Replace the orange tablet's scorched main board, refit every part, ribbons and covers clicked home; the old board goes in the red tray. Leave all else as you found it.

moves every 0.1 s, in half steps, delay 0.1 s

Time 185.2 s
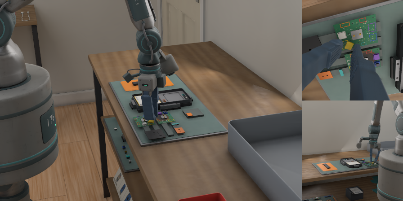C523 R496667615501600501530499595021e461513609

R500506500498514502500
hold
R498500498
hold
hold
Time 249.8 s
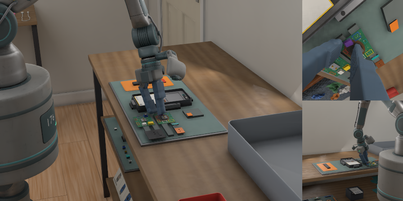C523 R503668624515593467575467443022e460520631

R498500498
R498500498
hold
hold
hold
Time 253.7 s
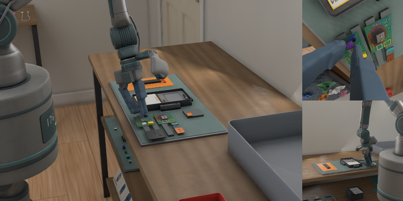C523 R488667621521593470585467459016e455514631

R492508497500498500500
hold
hold
R498498498
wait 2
R498500498502498500500
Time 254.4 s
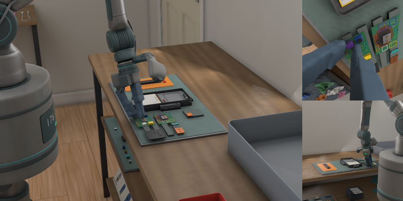C523 R486669620522593470586467460016e456516632

R498502498502496500500
R498502498500496500500
R498502500
hold
hold
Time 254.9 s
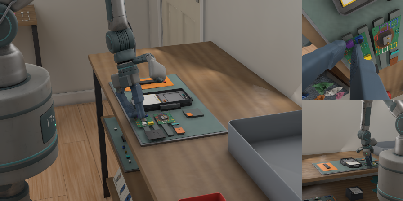C523 R486670620522593471587468462015e456516632

R498500498500500500503
R498498498
hold
R498496498
R498494498
R498494498
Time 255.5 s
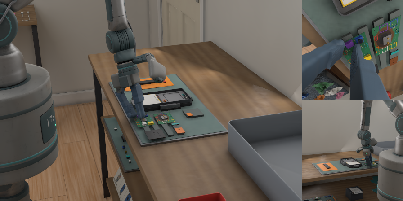C523 R486669620522593471587468462018e456516632

R498492498
R498490498
hold
R498496500
hold
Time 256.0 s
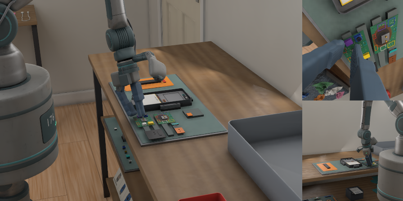C523 R486668620522593471587468462018e455515631

hold
R498488498500504500513
R499480496502510500500
R497482496504526500500
R495490495506542503500
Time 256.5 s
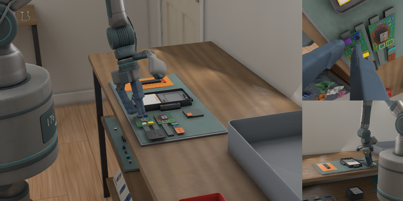C523 R487666621521593470586468460018e454513630

R495496493508556503500
R495498493510564503500
R493498493512568503500
R493498493510568501500
R493498493510568499500
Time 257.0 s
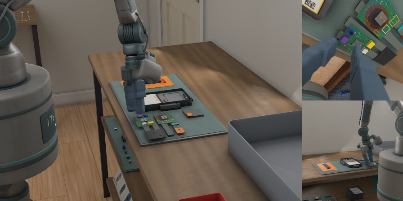C523 R486665619503596472553475419031e456513626

R493498493510568497500
R495498493510568497500
R493498495510568497500
R493498493509568495500
R493498493507568493500
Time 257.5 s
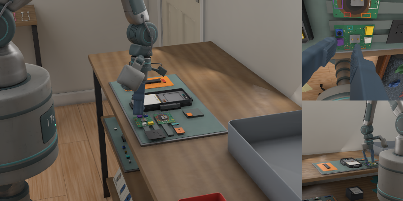C523 R484665618490598484492483402031e458513619

R493498493507568493500
R495498493505568491500
R495498493505568491500
R493496493503568490500
R495496493503566490500
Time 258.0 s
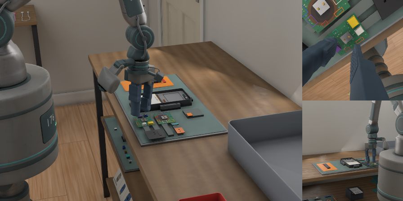C523 R483665616492600496432492427031e458511612

R495498495501560492500
R495502495501550494500
R496506498499540494500
R496512498499522496500
R496514500500508498500
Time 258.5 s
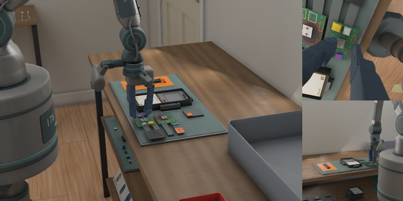C523 R482666615498600499404498471031e457510611

R498508498
hold
R498498500
hold
hold
